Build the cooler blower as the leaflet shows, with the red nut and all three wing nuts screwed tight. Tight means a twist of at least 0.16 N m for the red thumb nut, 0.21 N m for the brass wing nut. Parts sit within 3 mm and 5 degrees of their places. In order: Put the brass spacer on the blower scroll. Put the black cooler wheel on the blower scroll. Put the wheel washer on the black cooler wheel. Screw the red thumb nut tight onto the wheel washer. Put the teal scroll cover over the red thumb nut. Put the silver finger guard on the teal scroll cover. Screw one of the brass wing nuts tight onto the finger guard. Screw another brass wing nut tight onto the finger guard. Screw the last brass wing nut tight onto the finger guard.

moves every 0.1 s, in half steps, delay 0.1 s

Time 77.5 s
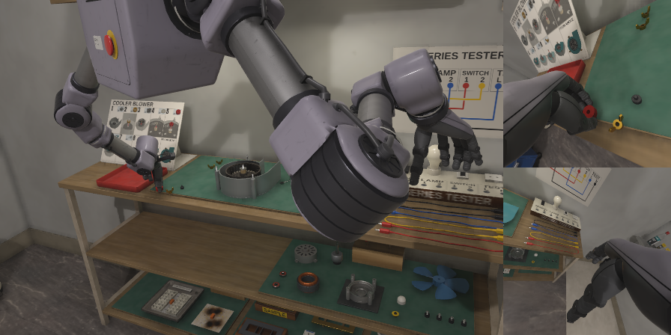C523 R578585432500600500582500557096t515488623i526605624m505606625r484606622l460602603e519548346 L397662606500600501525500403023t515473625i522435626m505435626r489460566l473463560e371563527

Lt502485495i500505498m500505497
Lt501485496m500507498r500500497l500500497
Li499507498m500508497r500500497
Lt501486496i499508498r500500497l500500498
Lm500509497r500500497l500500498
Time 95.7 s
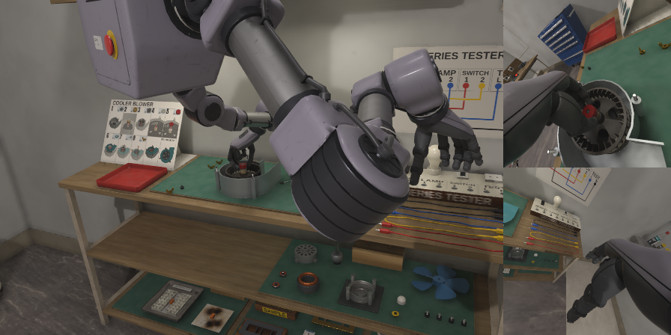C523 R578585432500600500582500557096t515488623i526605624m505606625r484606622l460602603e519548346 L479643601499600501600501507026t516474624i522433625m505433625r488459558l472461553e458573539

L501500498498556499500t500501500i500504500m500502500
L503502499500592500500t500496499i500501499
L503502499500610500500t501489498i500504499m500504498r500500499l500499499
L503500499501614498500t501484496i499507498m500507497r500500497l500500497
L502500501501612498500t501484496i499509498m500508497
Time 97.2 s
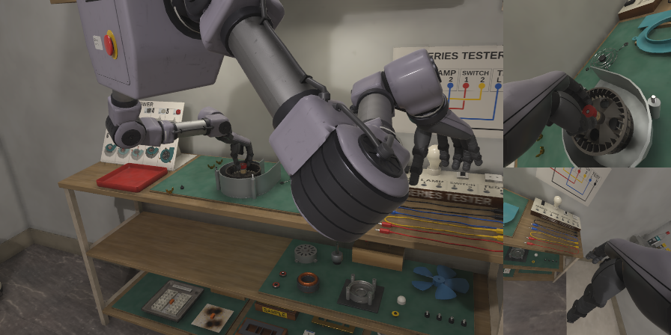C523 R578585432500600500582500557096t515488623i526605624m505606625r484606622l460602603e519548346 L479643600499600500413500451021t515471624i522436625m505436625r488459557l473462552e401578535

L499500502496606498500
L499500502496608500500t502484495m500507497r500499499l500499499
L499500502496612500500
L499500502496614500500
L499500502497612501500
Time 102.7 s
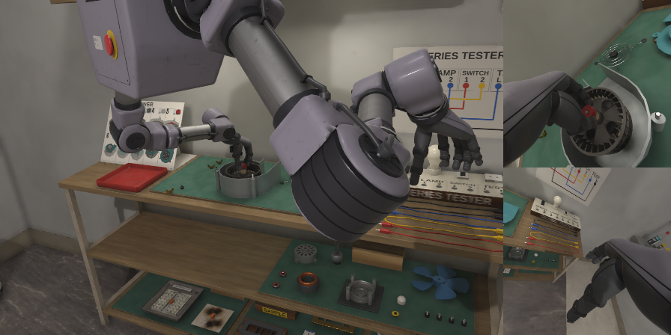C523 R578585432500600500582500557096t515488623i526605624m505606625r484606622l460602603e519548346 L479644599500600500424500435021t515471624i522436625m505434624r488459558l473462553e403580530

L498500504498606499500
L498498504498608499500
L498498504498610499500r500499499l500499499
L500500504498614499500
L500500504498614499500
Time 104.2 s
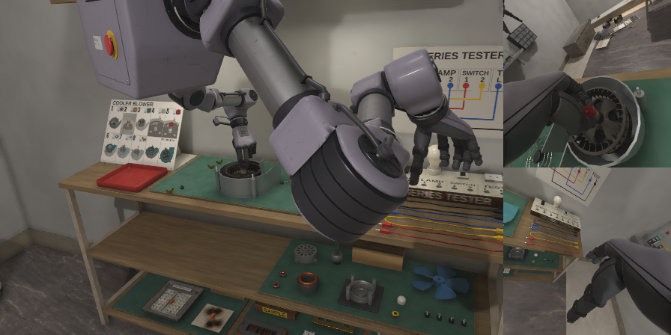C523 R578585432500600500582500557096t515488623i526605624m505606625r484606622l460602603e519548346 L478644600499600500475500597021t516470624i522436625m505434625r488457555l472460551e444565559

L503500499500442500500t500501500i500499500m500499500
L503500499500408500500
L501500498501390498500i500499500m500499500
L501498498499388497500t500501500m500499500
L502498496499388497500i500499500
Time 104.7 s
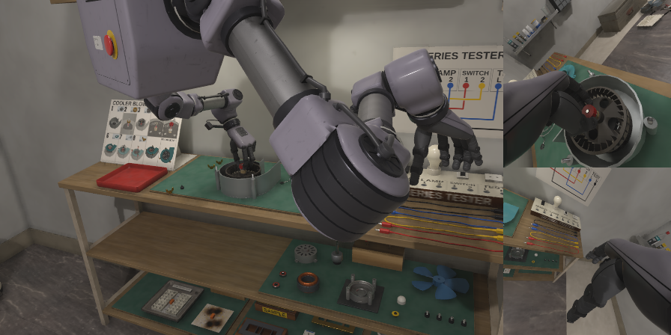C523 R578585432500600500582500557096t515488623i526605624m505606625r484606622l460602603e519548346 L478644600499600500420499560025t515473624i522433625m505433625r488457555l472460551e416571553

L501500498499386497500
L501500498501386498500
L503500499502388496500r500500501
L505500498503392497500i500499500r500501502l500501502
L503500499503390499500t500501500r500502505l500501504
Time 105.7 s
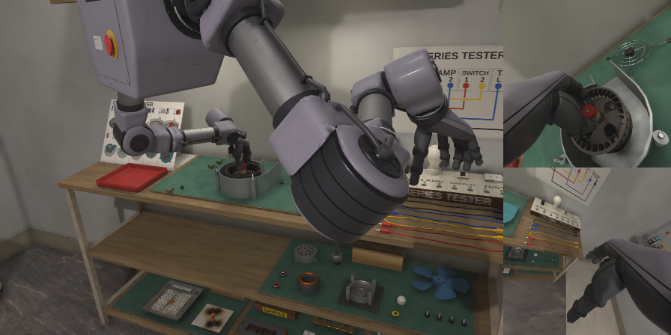C523 R578585432500600500582500557096t515488623i526605624m505606625r484606622l460602603e519548346 L479643600501600499477499403028t516474624i522432625m505432625r489459563l473462558e417586519

L501500503501386503500
L501500503501386503500
L501500503501384503500
L501500503501384503500r500500501l500500501
L501498503500388504500
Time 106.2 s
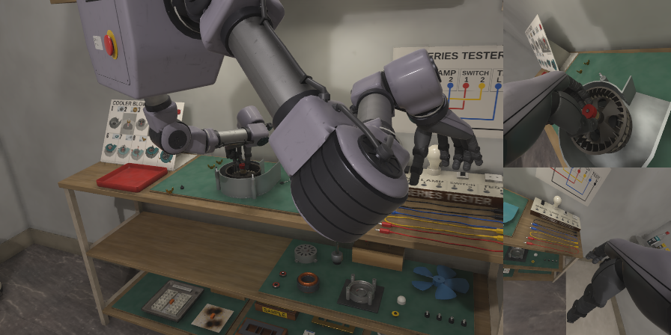C523 R578585432500600500582500557096t515488623i526605624m505606625r484606622l460602603e519548346 L479644600502600501571499430028t516474624i522431625m505432625r489460564l473462558e443583525

L499498502498386504500r500500501
L499496502499388502500
L497496501499420502500
hold
L499500497497492501500
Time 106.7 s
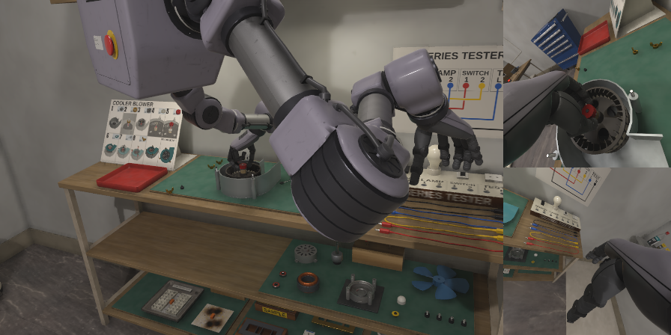C523 R578585432500600500582500557096t515488623i526605624m505606625r484606622l460602603e519548346 L479643601500600502600500507028t516474624i522431625m505432625r489460565l473462559e458573539

hold
Lr500500501
Li500501500
L498500499499506502500t499497500i500505500m500504500
L500500500500516500500t499496500
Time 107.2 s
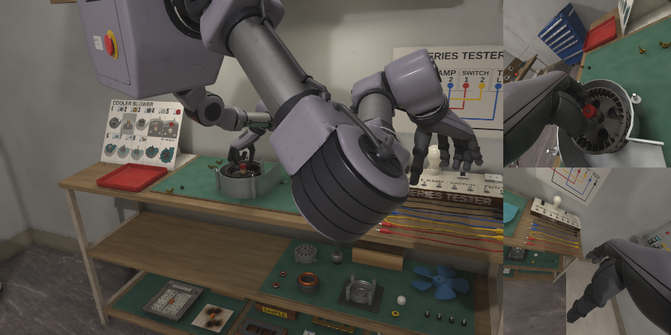C523 R578585432500600500582500557096t515488623i526605624m505606625r484606622l460602603e519548346 L479643600500600501600500507027t515474624i522432625m505432625r489460566l473462559e458573539

L500500500500550500500i499506499m500504500
L503502499500586500500t500499499i500503499m500501499
L501502498500606500500t501492498i500505498m500504498r500500498l500500499
L501502498501612498500t502486496i499508498m500506498r500500497l500500497
L501500498501612498500t501484496i499509498m500507498r500500497
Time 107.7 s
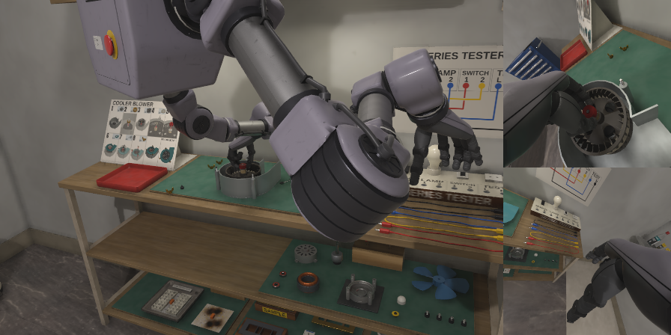C523 R578585432500600500582500557096t515488623i526605624m505606625r484606622l460602603e519548346 L479643600500600500585500447022t515472624i522435625m505435625r489460565l473462559e444583525

L501500498503614499500t501485496r500500497l500500498
L501500498503612499500i499510497m500507497r500500497l500500498
L501500498501612498500i499509497r500500497l500500498
L501500498501612498500r500500497l500500498
L499500497501614498500
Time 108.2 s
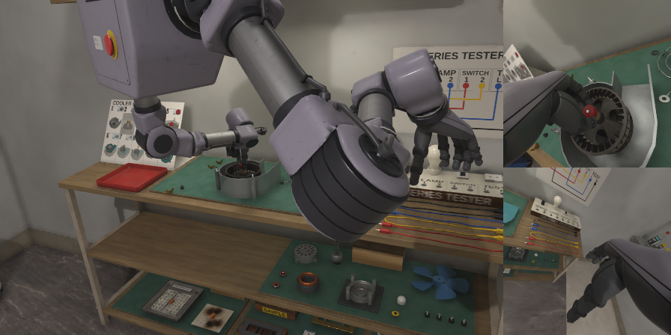C523 R578585432500600500582500557096t515488623i526605624m505606625r484606622l460602603e519548346 L479644600500600500499500400021t515471624i522436625m505435625r489460560l473462555e418586518

L498500499499612497500r500499497l500499498
L500500500499614497500
L498500499499612497500
L498500499498610499500m500507498r500499499l500499499
L500500500498608499500
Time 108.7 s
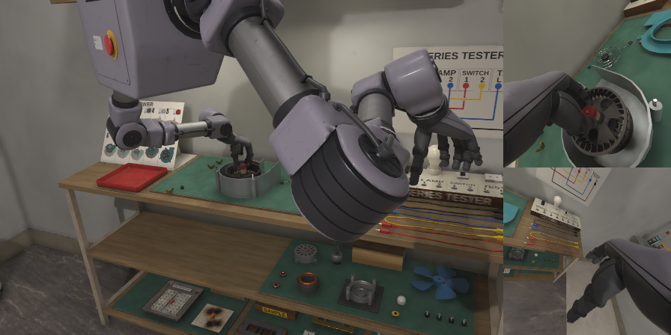C523 R578585432500600500582500557096t515488623i526605624m505606625r484606622l460602603e519548346 L479644600500600500415500447021t515471624i522436625m505435624r488458557l473461552e401578534

L500500500498608499500
L500500500496610498500
L499500502496614498500
L499500502496614498500
L499500502497614501500
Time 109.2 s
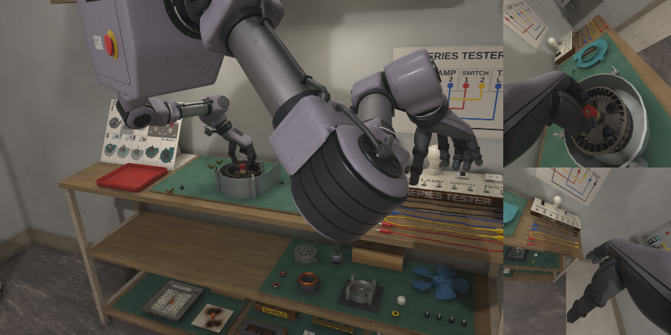C523 R578585432500600500582500557096t515488623i526605624m505606625r484606622l460602603e519548346 L479644600500600501409500541021t515471624i522436625m505436625r488458556l472461552e415572552

L499500502497614501500
L499500502499614502500
L500498500497586501500
L501498498497542503500
hold
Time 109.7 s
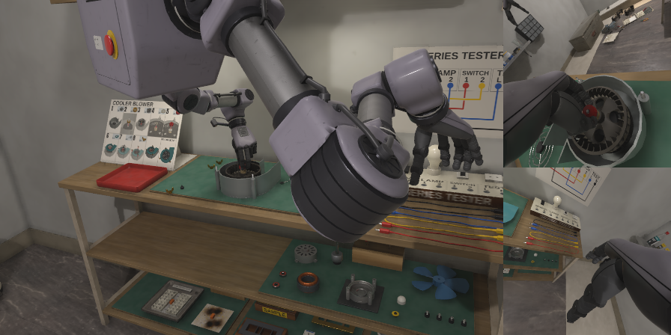C523 R579585432500600500582500557096t515488623i526605624m505606625r484606622l460602603e519548346 L478644600501600500474500596021t516471624i522435625m505436625r488458556l472461552e444565559

hold
hold
hold
L501500498500492500500t500489497i500506498m500504498l500499499
L501500498500478500500t500497500i500502500m500501500l500500499
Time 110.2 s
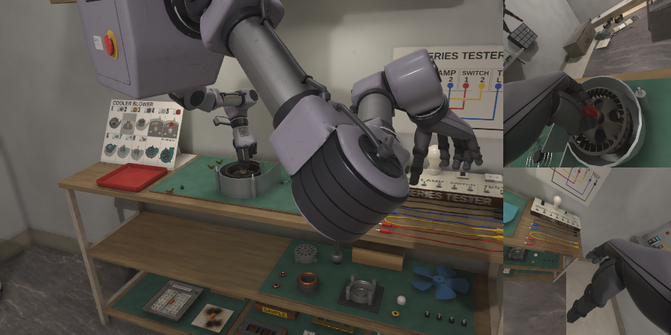C523 R578585432500600500582500557096t515488623i526605624m505606625r484606622l460602603e519548346 L478644600499600499473500596021t515471624i522436625m505436625r488458556l472460551e444565559

L500502500502442501500t501500500i500499500m500499500l500501500
L500502500500406500500t501500500l500501501
L499500497501388498500t500500499i500499500m500499500
L499500497499386497500t500501500i500499500m500499500
L502500496499384497500t500501500i500499500
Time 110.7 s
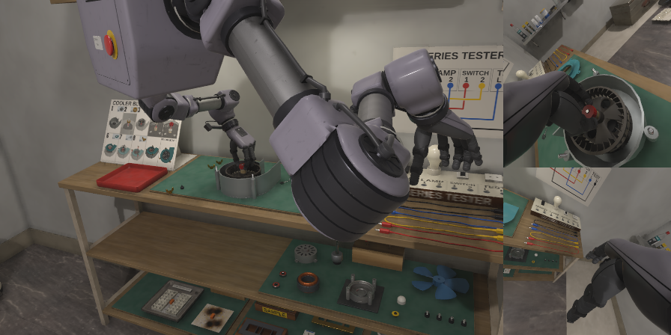C523 R578585432500600500582500557096t515488623i526605624m505606625r484606622l460602603e519548346 L479644600498600500414499550025t515474624i522433625m505433625r488458556l473461552e416572552

L501500498502388496500
L502498496502430496500
L503498499502472496500
hold
hold
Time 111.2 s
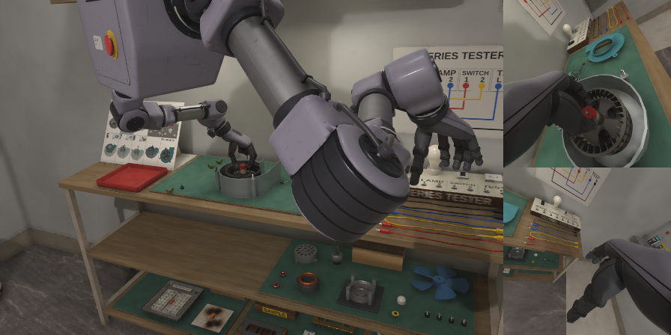C523 R578585432500600500582500557096t515488623i526605624m505606625r484606622l460602603e519548346 L479643600500600499400500499027t516474624i522433625m505433625r488458556l473461552e403574544

L500502500500508500500t499500500i500502500m500501500r500502510l500502508
L499500502500522500500i500505500m500505500
L498500504500558500500
L498500504500594500500m500501500
L498500504500614500500t501493499i500502499m500502499r500500499l500499499
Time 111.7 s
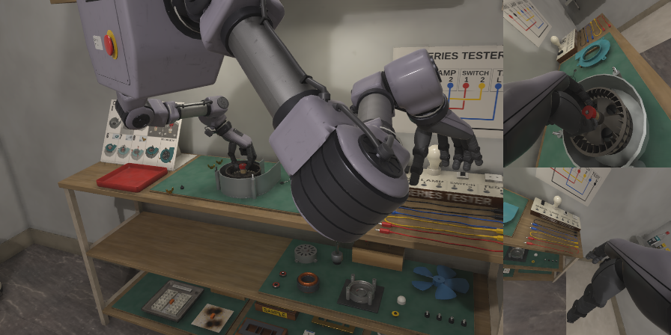C523 R578585432500600500582500557096t515488623i526605624m505606625r484606622l460602603e519548346 L479644600500600500407500537024t515475624i522436626m505436626r489460566l473463560e411572551

L497500501499616502500t501487497i500506498m500505498r500500497l500500498
L498500499499616502500t501483496i499510497m500507497l500500497
L500498500499610502500t501485496r500500497
L499496497498570504500t501485496i499511497m500508497r500500497l500500498
L499496497498530504500l500500498
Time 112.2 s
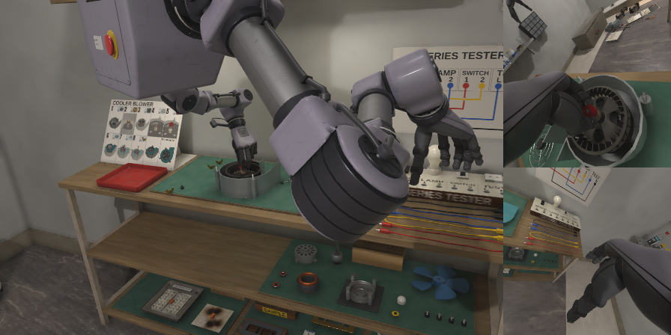C523 R579585432500600500582500557096t515488623i526605624m505606625r484606622l460602603e519548346 L479644600501600500472500596021t515472624i522435625m505437625r489460562l473463556e443565559

Lr500500497l500500498
Lt502483495l500500498
Lt501487497i499507498m500505498
L500498500499492502500t500496499i500502499m500502499r500500501l500500501
L500498500500478500500t500501500i500499500m500499500
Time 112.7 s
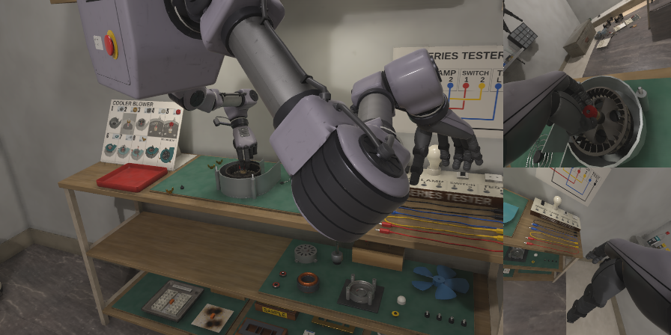C523 R578585432500600500582500557096t515488623i526605624m505606625r484606622l460602603e519548346 L479644600499600499473500596022t514473624i522436625m505437625r489460559l473463554e444565559

L497500501500444500500
L498500499500410500500i500499500m500499500r500500501
L496500498500390500500t501500500m500499500
L499500497501386498500t500502500i500498500m500498500
L501500498499386497500t500502500
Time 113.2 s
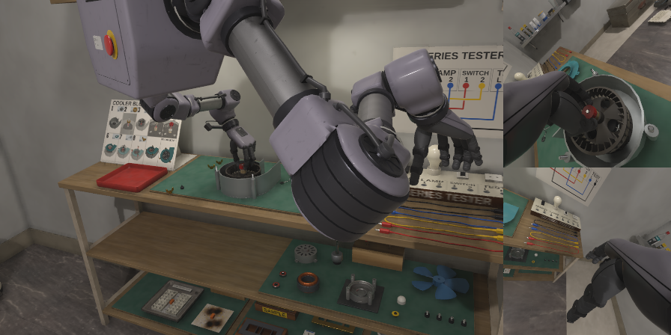C523 R578585432500600500582500557096t515488623i526605624m505606625r484606622l460602603e519548346 L479644600498600500414499551026t515474624i522433625m505434625r489460561l473463555e416572553

L501500498499388497500t500501500m500499499
L501500498502388496500
L503500497503390497500i500499500m500499500r500500502l500500501
L503500497503392497500
L504500500503394499500r500500502l500500502
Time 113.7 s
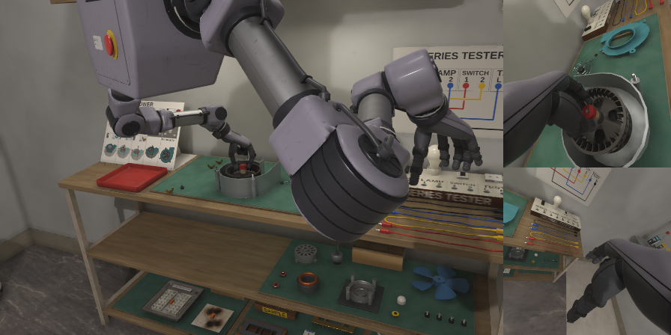C523 R578585432500600500582500557096t515488623i526605624m505606625r484606622l460602603e519548346 L479644600500600499410499457029t515476624i522432626m505432625r489460562l473463556e401578535

L502500501503392499500
L502500501503388499500r500500502l500500502
L502500501502388501500t500499500r500500502
L504500502502386501500r500500502l500500501
L504500502503386503500
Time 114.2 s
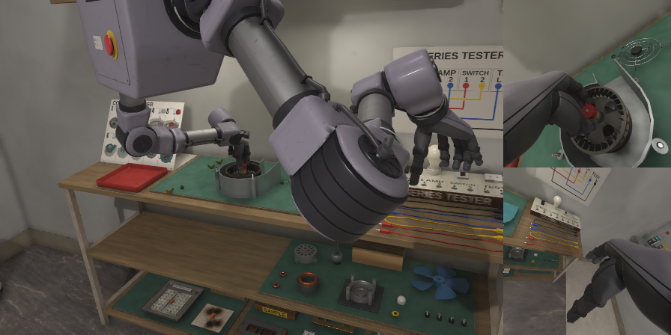C523 R578585432500600500582500557096t515488623i526605624m505606625r484606622l460602603e519548346 L479644600502600499487499401029t515475624i522431626m505432625r489460565l473463558e417586519

L504500502503388503500l500500501
L504498502501386503500
L501498503501384503500
L499498502501386503500
L500498500501388503500r500500501
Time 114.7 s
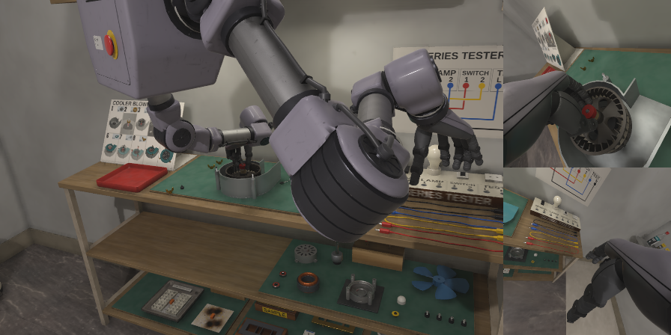C523 R578585432500600500582500557096t515488623i526605624m505606625r484606622l460602603e519548346 L479644600502600501577499437028t515475624i522431626m505432625r489460565l473463559e443583524

L502498501498388504500
L501498503497392503500
L499496502499422502500
L498496499499466502500
hold
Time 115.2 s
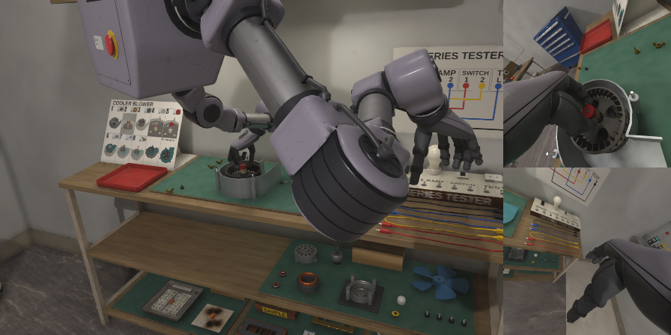C523 R578585432500600500582500557096t515488623i526605624m505606625r484606622l460602603e519548346 L479644600500600501600500506029t515475624i522431626m505432625r489460566l473463559e458573539

L500500500
Lt500499500i500502500
L500500500499506502500t500495500i499505500m500504500
L500500500500516500500t500492500i499506500m500508500
L501502498500548500500t500495500i500504500m500510500
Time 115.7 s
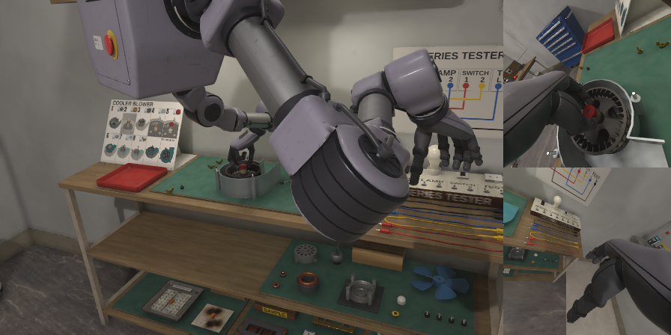C523 R578585432500600500582500557096t515488623i526605624m505606625r484606622l460602603e519548346 L479643600500600500600500501023t515472625i522434626m505434626r489460566l473463559e458574538

L501502498500582500500t501490497i499507498m500503498r500500499
L503502499500602500500t503476491i499513495m500509494r500500497l500500498
L503502499501608498500t504464484i498519493m500514492
L501500498501608498500m500515493r500500497l500500497
L501500498503610499500t504467485m500516493r500500497
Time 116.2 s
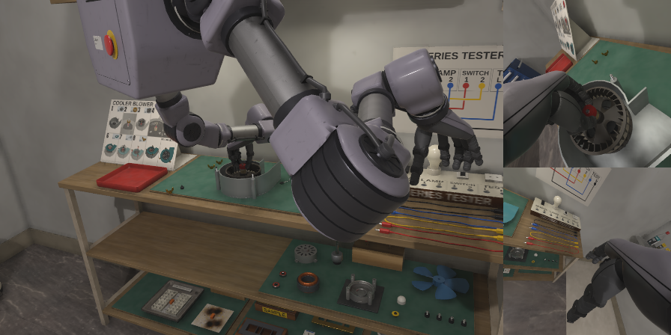C523 R578585432500600500582500557096t515488623i526605624m505606625r484606622l460602603e519548346 L479644600500600500567500426020t515469624i522435625m505435625r489460563l473463557e440584523

L501500498503610499500i498519493r500500497l500500498
L501500498501610498500r500500497l500500498
L500500500500610500500
L500500500501608498500r500499497l500499498
L500500500501608498500
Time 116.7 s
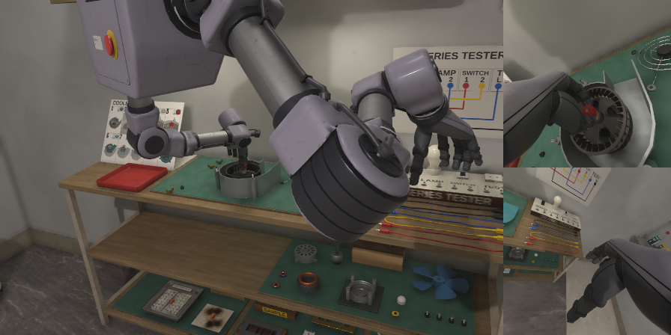C523 R578585432500600500582500557096t515488623i526605624m505606625r484606622l460602603e519548346 L479644600500600500476500403019t514469624i522435625m505435625r488459559l473462554e416585519

L500500500499608497500r500499498l500499498
L500500500499608497500
L500500500499604497500r500499499l500499498
L500498500499574497500
L502498501499534497500
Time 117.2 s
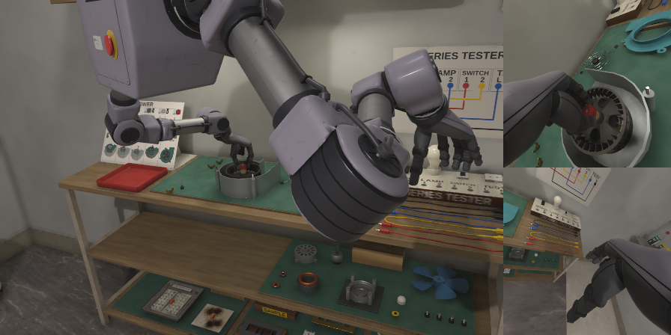C523 R578585432500600500582500557096t515488623i526605624m505606625r484606622l460602603e519548346 L479644600500600500410500456019t514470624i522435625m505435625r488458556l472461551e401578534

hold
hold
L503500499500530500500
L502500501500556500500
L502500501498546499500
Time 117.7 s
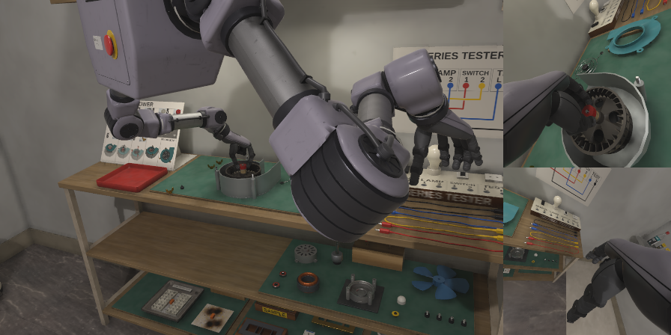C523 R578585432500600500582500557096t515488623i526605624m505606625r484606622l460602603e519548346 L479644600500600500403500477019t514470624i522436625m505435625r488458556l472461551e401576539

hold
hold
hold
L503500499500530500500
L503500499500558500500
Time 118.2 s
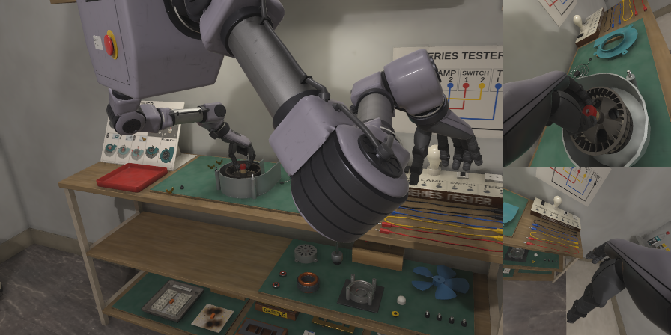C523 R578585432500600500582500557096t515488623i526605624m505606625r484606622l460602603e519548346 L479644600500600500400500493019t515470624i522436625m505436625r488458556l472461551e402574543

L503500499498546499500
hold
hold
hold
L502500496500516500500
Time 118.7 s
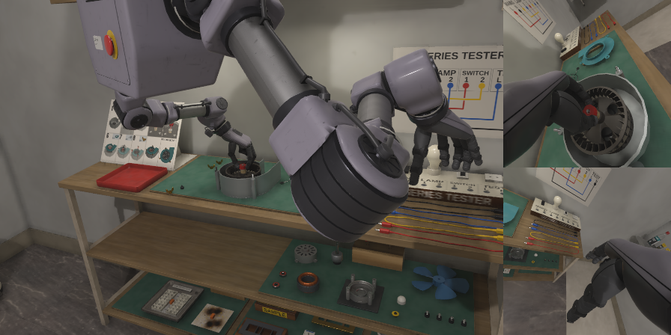C523 R578585432500600500582500557096t515488623i526605624m505606625r484606622l460602603e519548346 L479644600500600499401500513019t517470624i522436625m505436624r488458556l472461551e405573547

L502500496500530500500
L502498496498524499500t500466485m500514494l500499500
hold
hold
L502500496499516502500
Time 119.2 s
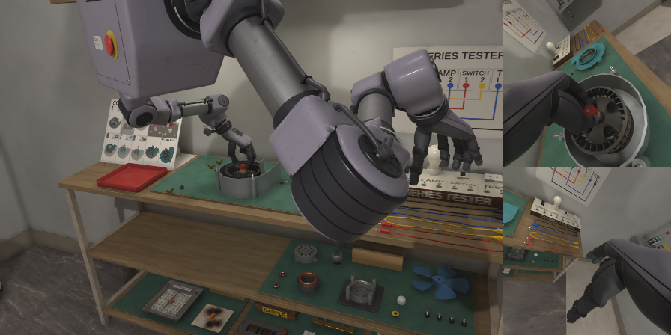C523 R578585432500600500582500557096t515488623i526605624m505606625r484606622l460602603e519548346 L479644600501600499404501527019t518470624i522435625m505437625r488458556l472460551e408572549

L502500496499530502500t498467485
L502500496500524500500
hold
hold
hold
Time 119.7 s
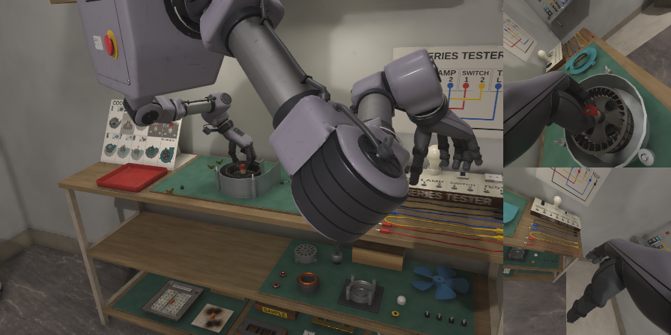C523 R578585432500600500582500557096t515488623i526605624m505606625r484606622l460602603e519548346 L479644600500600500408500539019t517470624i522435625m505437625r488458556l472460551e411572551

L502500495497518501500
L502500496497530501500t498466485m500513494
L502500496498524499500
L501500494
hold
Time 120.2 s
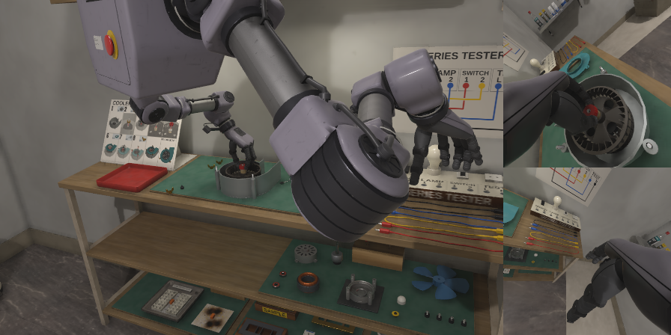C523 R578585432500600500582500557096t515488623i526605624m505606625r484606622l460602603e519548346 L479644601501600500414501551019t517470624i522435625m505437624r488458556l472460551e416571553

L501500494499502502500
Lt497466485
hold
Lt498474490i499514496m500510496
Lt499491498i500505499m500503499
Lt501500500i500499500m500499500
Lt501500500
Lt500500499i500499500
